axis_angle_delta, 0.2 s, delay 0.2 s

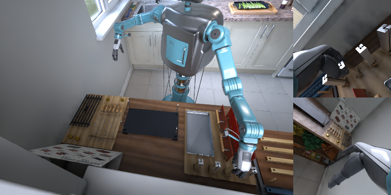R 386 -403 218, 0 0 -100, 90 43 0, 96, tips 15 -12 123, 21 106 124, 4 106 125. L 462 702 131, 0 0 -100, -77 -64 0, 19, tips 15 -30 124, 23 -63 125, 6 -63 125. Base. Camera 869 610 921, -37 -53 -76, -76 65 -8

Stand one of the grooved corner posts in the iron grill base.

right position: 0.0 0.0 0.0; thumb: 0.0 0.0 0.0; index: 0.0 0.0 0.0
left position: 0.0 0.0 0.1; gripper: 0.4; thumb: 0.1 -1.7 -0.5; index: -0.1 0.9 -0.2; middle: 0.0 0.8 -0.4
base: 0.0 0.0 0.0
